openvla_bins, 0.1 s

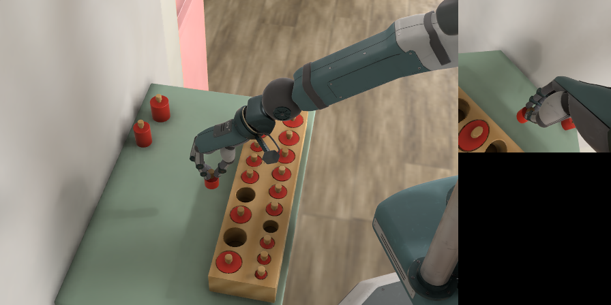R -33 37 1223, -7 65 75, -99 -13 2, 4, tips 15 37 124, 24 56 126, 6 57 125. Base. Camera 1062, -2 -66 -75

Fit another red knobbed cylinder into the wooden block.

143 134 118 129 125 124 0 128 128 128 128 128 128 128 128 128 128 128 128
